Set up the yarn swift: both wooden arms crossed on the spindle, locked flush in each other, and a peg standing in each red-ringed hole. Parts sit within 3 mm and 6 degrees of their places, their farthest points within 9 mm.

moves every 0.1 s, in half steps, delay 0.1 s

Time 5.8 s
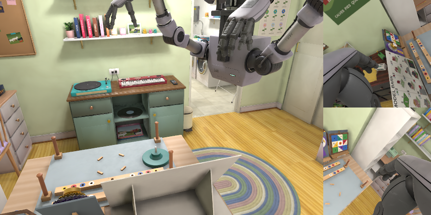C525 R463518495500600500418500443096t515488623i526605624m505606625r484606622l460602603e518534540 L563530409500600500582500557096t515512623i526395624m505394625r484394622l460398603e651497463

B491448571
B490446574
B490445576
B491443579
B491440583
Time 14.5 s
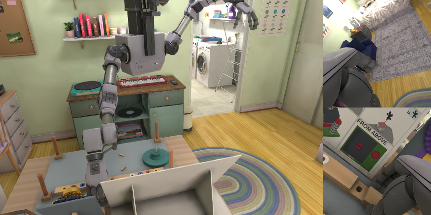C525 R444665402500600500528500404028t515525625i522568626m505566626r488566622l468566609e431611506 L623530583500600500439500580096t515512623i526395624m505394625r484394622l460398603e565496668

Rt503530489i499483495m500494497r500495498
Rt504532488i499484495m500493497r500494498
Ri499484495m500492498l500499500
Rr500495498
R500502502
R500498502
R500490502t504529489r500496499
R498470500501500498500
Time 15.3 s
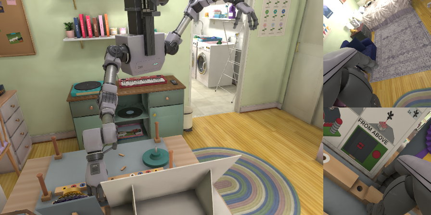C525 R444665402500600501528501404024t515527624i522567625m505566625r488566622l469562609e431611506 L623530583500600500439500579096t515512623i526395624m505394625r484394622l460398603e565497668

R498450499501500496500t503527490i499485495m500493497
R498438499501500494500t502526491
R500442500502500493500m500493498
R500458500
R500476498
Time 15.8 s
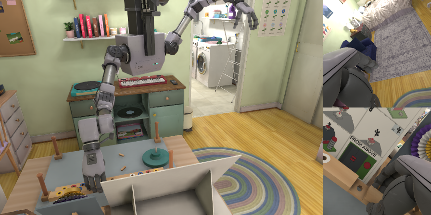C525 R444652403504600502528500404024t515527624i522567625m505566625r488566622l469562609e427610505 L623530583500600500439500579096t515512623i526395624m505394625r484394622l460398603e565497668

hold
hold
hold
R505490505500502498500
R512480516500506500500
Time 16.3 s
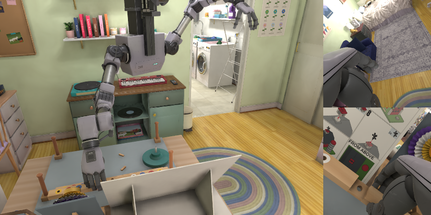C525 R444650403505600502528501404024t515527624i522567625m505566625r488566622l469562609e426609505 L623530583500600500439500580096t515512623i526395624m505394625r484394622l460398603e565497668

R523458534500512500500t502525492i499486496
R533440552500516500500
R540426562500518500500
R546424569500520500500
R548434571502522501500t502524492m500494498
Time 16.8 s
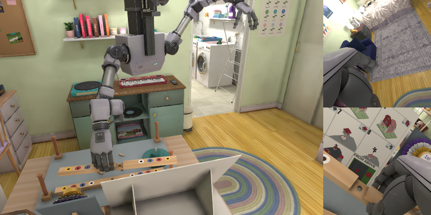C525 R452635414504600500515500401025t515527624i522567625m505566625r488566622l469562609e424617510 L623530583500600500439500580096t515512623i526395624m505394625r484394622l460398603e565497668

R552444576502524501500
R555464583502526500500
R559484588502528500500
R562498594500530502500
R564506593500530502500
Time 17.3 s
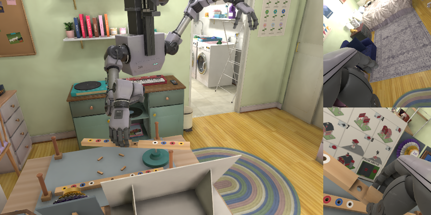C525 R466625436504600499491499400025t515527624i522567625m505566625r488566622l469562609e436626517 L623530583500600500439500580096t515512623i526395624m505394625r484394622l460398603e565497668

R561520590502528501500
R560530586502526501500
R555538581502524501500
R549538572500522502500
R532530548500516502500
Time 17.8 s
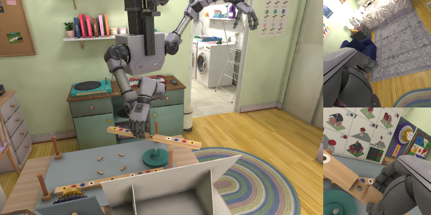C525 R482632459503600498467499406025t515527624i522567625m505566625r488566622l469562609e460635537 L623530583500600500439500579096t515512623i526395624m505394625r484394622l460398603e565496668

R519518526
R506506509502502500500
hold
R502498500
hold
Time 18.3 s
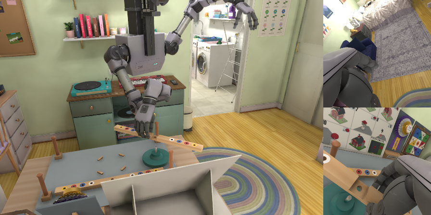C525 R485635464502600499462500408025t515527624i522567625m505566625r488566622l469562609e466636545 L623530583500600500439500580096t515512623i526395624m505394625r484394622l460398603e565497668

hold
hold
R500510500498500500500
R500520500
R500532502498500499500
R500536500
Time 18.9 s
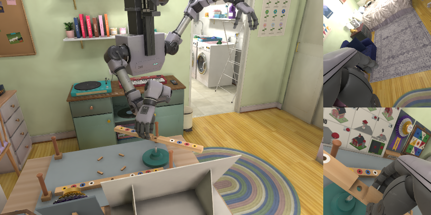C525 R485638464502600498462499408025t515527624i522567625m505566625r488566622l469562609e465638548 L623530583500600500439500580096t515512623i526395624m505394625r484394622l460398603e565497668

R500536500
R500532500
R500524500
R500522500
R500528500500500502500
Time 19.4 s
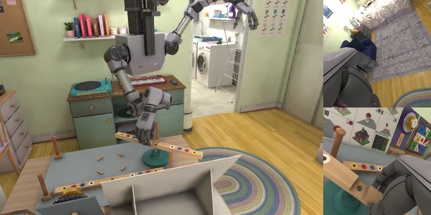C525 R485646464502600497462499407025t515527624i522567625m505566625r488566622l469562609e462640550 L623530583500600500439500580096t515512623i526395624m505394625r484394622l460398603e565497668

R500534500
R500532500
R500526500
R500514500
R500506500
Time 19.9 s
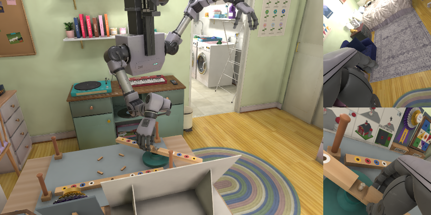C525 R485654464501600498462498407025t515527624i522567625m505566625r488566622l469562609e460642553 L623530583500600500439500580096t515512623i526395624m505394625r484394622l460398603e565497668

hold
hold
Rt501513497i499493498m500497499r500498499
R500498500t500499500i500499500m500499500r500499500
Ri500501500m500501500r500501500l500501500
hold
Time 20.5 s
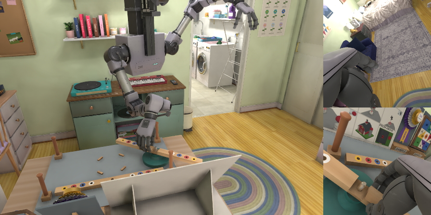C525 R485654464501600498462498407027t515525624i522568626m505567625r488566622l469562609e460642553 L623530583500600500439500580096t515512623i526395624m505394625r484394622l460398603e565497668

Rt500501500i500501500m500502500r500502500l500502500
R500498500m500501500
R500488500t500497500i500504500m500504500r500504500l499504500
R497478497t500492500i501508500m500507500r499508500l498509500
R486468485500494500500t500491500i501508500m500507500r499508500l498511500
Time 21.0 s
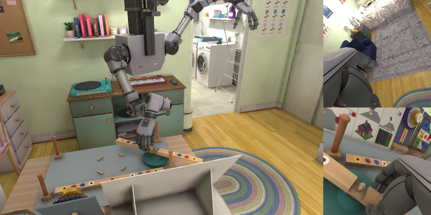C525 R485653464501600498462498407032t515524624i523571626m505570626r487569622l468566609e460642553 L623530583500600500439500579096t515512623i526395624m505394625r484394622l460398603e565497668

R470464470500488500500t500495500i500504500l498509500
R449480451500480502500l499505500
R430498435500472502500
R420510427500468502500
R417512424500466500500
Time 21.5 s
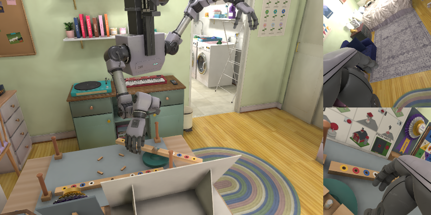C525 R473648452501600498479498402045t515517624i523577626m505576626r487576622l466577609e448641542 L623530583500600500439500580096t515512623i526395624m505394625r484394622l460398603e565497668

R420512425502466500500
R419512423500466500500
R419514423500466500500
R418516426500466500500
R423512428500470500500
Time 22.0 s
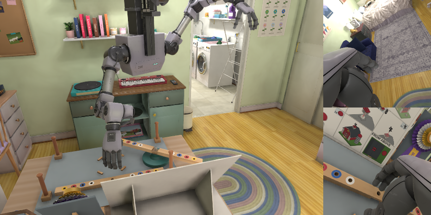C525 R451652432500600500511500401045t515517624i523577626m505576626r487576622l466577609e417633527 L623530583500600500439500580096t515512623i526395624m505394625r484394622l460398603e565497668

R435510438500474500500
R456508457500482500500
R476504477498490500500
R490504492
hold
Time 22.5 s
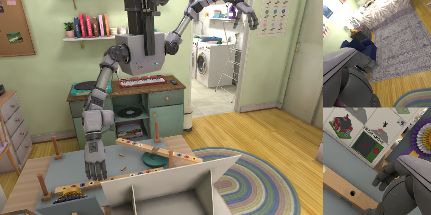C525 R438654420500600500528500404045t515517624i523577626m505576626r487576622l466577609e406623519 L623530583500600500439500580096t515512623i526395624m505394625r484394622l460398603e565497668

hold
hold
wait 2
R500510500
R500520500t500503500i500497500m500498500r500498500l500498500
R500538502t500506500i499494500m500494500r501494500l501495500
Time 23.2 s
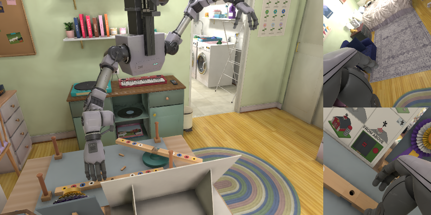C525 R438655420500600500528500404045t515517624i523577626m505576626r487576622l466577609e406624519 L623530583500600500439500580096t515512623i526395624m505394625r484394622l460398603e565497668

R500550500t500509500i499491500m500491500r501491500l502492500
R500546500t500511500i499490500m500489500r501490500l502490500
R500530500500498498500t500511500i499494500m500489500r501492500l502490500
R500516500t500501499i500497499m500499499r500495500l501495500
R499512502t501514495i500493497m500499498r500498499
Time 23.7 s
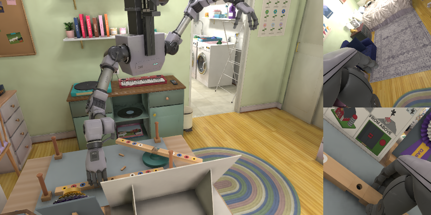C525 R439664420500600500528500404026t515525625i522567626m505566626r488565622l468565609e408626521 L623530583500600500439500579096t515512623i526395624m505394625r484394622l460398603e565496668

Rt503527490i499488496m500496497r500496499
Rt503532488i499485495m500494497
Rt503530489m500493498r500496499
Rt503530489i499483495m500492498r500495498l500498500
hold
R499504504
R499500504
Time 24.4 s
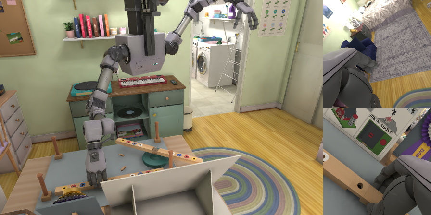C525 R438665420500600499529499404024t515527624i522566625m505566625r488565622l469562609e408626521 L623530583500600500439500580096t515512623i526395624m505394625r484394622l460398603e565497668

R499492502
R499472502501500498500
R500448498503500495500
R499438496503500495500
R500440498501500494500r500497499
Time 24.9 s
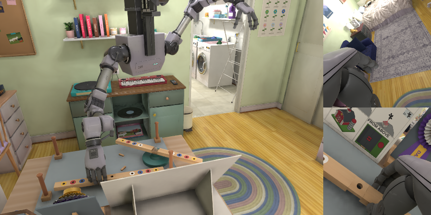C525 R438659421502600501529500404024t515527624i522566625m505566625r488565621l469562609e406624520 L623530583500600500439500579096t515512623i526395624m505394625r484394622l460398603e565497668

R500460502501500496500
R498480500
R502490500
hold
hold
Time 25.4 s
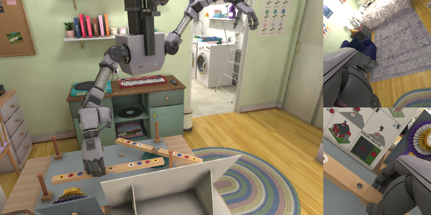C525 R438650420505600502529500404024t515527624i522566625m505566625r488565621l469562609e403621518 L623530583500600500439500580096t515512623i526395624m505394625r484394622l460398603e565497668

hold
R500490498
R500476498
R500450498
R500432500
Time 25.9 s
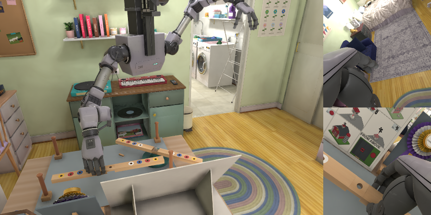C525 R438648420505600502529500404024t515527624i522566625m505566625r488565621l469562609e403620518 L623530583500600500439500580096t515512623i526395624m505394625r484394622l460398603e565497668

R505438503500498500500
R515458509501494498500
R534480520501484498500
R551492533500472500500
R568500543500464500500
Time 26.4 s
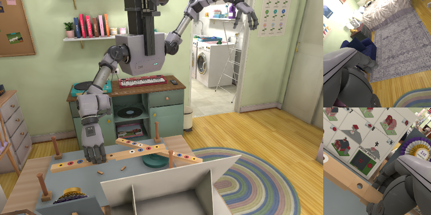C525 R442635422505600502534500406024t515527624i522566625m505566625r488565621l469562609e403617515 L623530583500600500439500580096t515512623i526395624m505394625r484394622l460398603e565497668

R574500548500462500500
R576500547500462500500
R577500547502462500500
R577500547502462500500
R578498549500460498500
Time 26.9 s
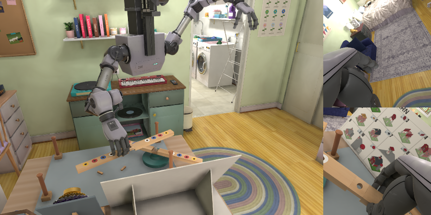C525 R461635435503600503564500423024t515527624i522566625m505566625r488565621l469562609e410622517 L623530583500600500439500579096t515512623i526395624m505394625r484394622l460398603e565497668

R576498549500460498500
R574500548502462500500
R573498546502462500500
R568498543500466500500
R551498531500474500500
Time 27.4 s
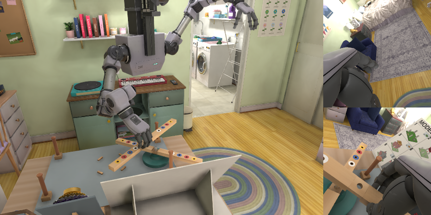C525 R482635448502600504587500450024t515527624i522566625m505566625r488565621l469562609e425626518 L623530583500600500439500579096t515512623i526395624m505394625r484394622l460398603e565496668

R529500518502486500500
R512500507502494500500
hold
hold
R500498498
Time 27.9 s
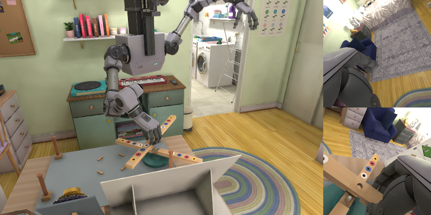C525 R489635452502600505593500462024t515527624i522566625m505566625r488565621l469562609e433627519 L623530583500600500439500580096t515512623i526395624m505394625r484394622l460398603e565497668

R500500498
R500510500
R498520500
R498532500
R500538498498498500500
R500538500
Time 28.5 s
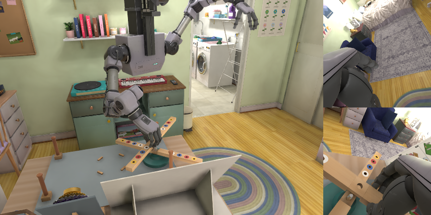C525 R489639452502600505593500462024t515527624i522566625m505566625r488565621l469562609e432629520 L623530583500600500439500580096t515512623i526395624m505394625r484394622l460398603e565497668

R500534500
R500528500
R500522500498500500500
R500516500
R500514500
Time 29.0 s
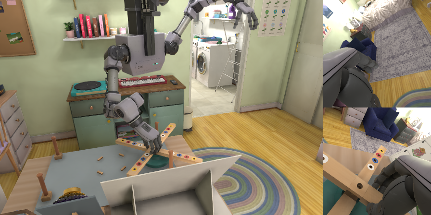C525 R489648452501600504593500463024t515527624i522566625m505566625r488565621l469562609e432631523 L623530583500600500439500580096t515512623i526395624m505394625r484394622l460398603e565497668

R498516500498500500500
R498516499496500501500
R500512498496500501500
R501506498
R503502497
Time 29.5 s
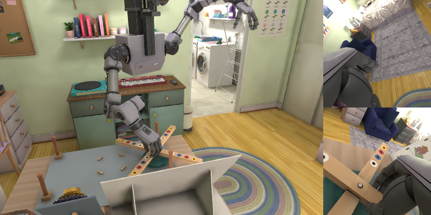C525 R489652452501600501593500463024t515527624i522566625m505566625r488566622l469562609e431633525 L623530583500600500439500579096t515512623i526395624m505394625r484394622l460398603e565497668

R504500499
R502500501498500500500
R501500504
R499504504496502501500
R499506504
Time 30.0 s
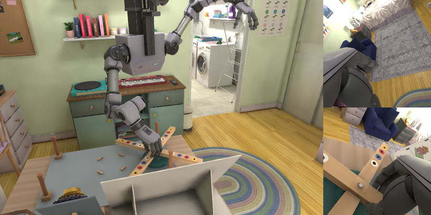C525 R489652452500600500593500463024t515527624i522566625m505566625r488566622l469562609e432633526 L623530583500600500439500580096t515512623i526395624m505394625r484394622l460398603e565497668

hold
hold
R500502502
hold
Rt503523492i499487496m500494497r500497499
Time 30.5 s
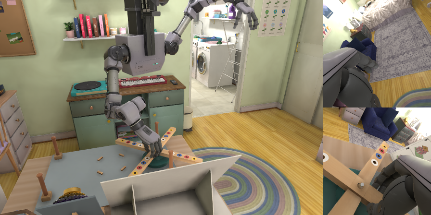C525 R489653452500600499593500462024t515527624i522566625m505566625r488566622l469562609e432634527 L623530583500600500439500580096t515512623i526395624m505394625r484394622l460398603e565497668

Rt501508498i500496499m500498499r500499500
Rt500499500i500501500m500501500r500501500
Rl500501500
Ri500501500m500501500r500501500l500502500
Rt500499500m500501500r500501500
R500498500t500498500i500503500m500503500r500503500l499504500
R500494500t500493500i501506500m500506500r499506500l498508500
R500488498t500494500i501506500r499507500l498511500
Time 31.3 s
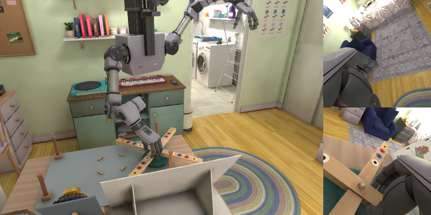C525 R489653453500600499593500462034t515522624i523571626m505571625r487570622l468567609e432634527 L623530583500600500439500579096t515512623i526395624m505394625r484394622l460398603e565497668

R500480498t500496500i500503500
R500472498t500503501i500496500m500497500r500497500l501496500
R500476500500504500500t500508501i499492500m500493500r501492500
R500484502500512500500t500511500i499490500m500490500r501489500l502490500
R503494503500522500500t500506500i499494500m500495500r500495500l501496500
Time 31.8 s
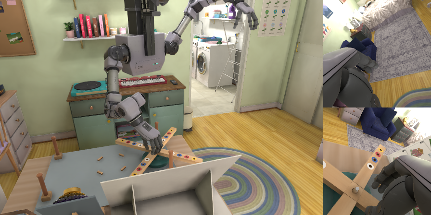C525 R489647452500600499592499460030t515524625i522569626m505569626r487569622l468568610e432633525 L623530583500600500439500580096t515512623i526395624m505394625r484394622l460398603e565497668

R503500505500532500500t500506500i500495500m500495500r500496500l501497500
R504500509500536500500t501504499i500497499m500499499r500498500
R504500509500538502500t501510497i499494498m500497499
R504500507502538501500t500501500i500499500m500499500
R504500507502538500500t500504499i500498500m500499500
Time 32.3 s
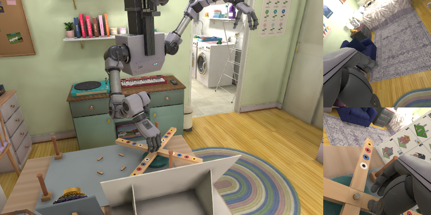C525 R490647454499600499575500434012t516535623i522560624m505563625r488563622l468564610e437637531 L623530583500600500439500579096t515512623i526395624m505394625r484394622l460398603e565497668

R504500507500540500500t500507498i500496499m500498499
R504502509500540500500t500498501i500501500m500499500
R504502509500538500500m500500501
R504500507500538502500
R504500507500540502500
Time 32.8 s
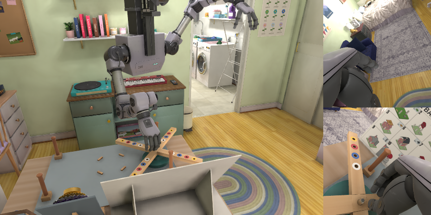C525 R491647456500600500547500412013t515533624i522561625m505562625r488563622l468563610e446640538 L623530583500600500439500580096t515512623i526395624m505394625r484394622l460398603e565497668

R504500507500538500500
R504500507500538500500
R504500507500538500500
R504500509500538500500
R504500509500538502500
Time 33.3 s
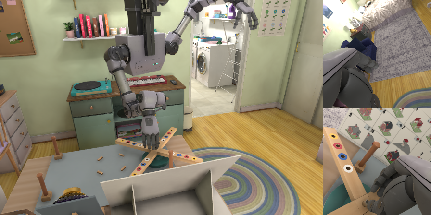C525 R492647458500600500513500401015t515532625i522562625m505562626r488563622l468563610e456640544 L623530583500600500439500579096t515512623i526395624m505394625r484394622l460398603e565497668

R504500507500538502500
R503502505500534500500
R501508504502524500500
R500516502502514500500
R502518501
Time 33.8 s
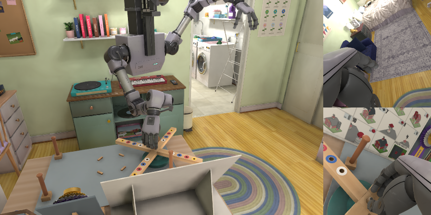C525 R493648460501600501483501401015t515532625i522562625m505562626r488563622l468563610e463638547 L623530583500600500439500580096t515512623i526395624m505394625r484394622l460398603e565497668

R500520502
R500516500
R500512498
R500508500
Rm500501500
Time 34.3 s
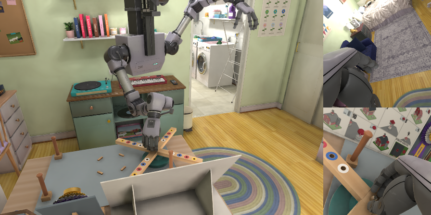C525 R493651460501600501482501402016t515531625i522562625m505561625r488563622l468563610e463639548 L623530583500600500439500580096t515512623i526395624m505394625r484394622l460398603e565496668

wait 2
R500500502t500497499i500504500m500504500r500503500l499503500
R500488500t500493499i501508500m500508500r499506500l499506500
R501456498t500488499i501512500m500510500r499509500l498508500
R504424491498498500500t500492500i501508500l499507500
R516412473498494500500i500503500
R530418455496488501500
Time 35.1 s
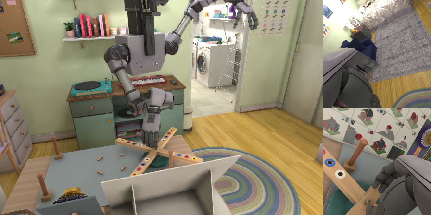C525 R493643459501600501483501401036t515522624i523573625m505572625r487571622l467571610e465636545 L623530583500600500439500579096t515512623i526395624m505394625r484394622l460398603e565497668

R545440431494480501500r500501500
R554468419494476501500
R552490419494478499500
R550498428494480499500
R533502451496486499500
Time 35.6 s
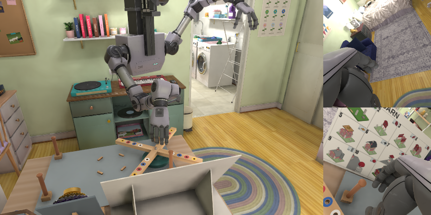C525 R505630442500600497500497400037t515521624i523572625m505573625r487573622l466573610e472622530 L623530583500600500439500579096t515512623i526395624m505394625r484394622l460398603e565497668

R518502473498492499500
R506504490498496499500
R501500498
hold
hold
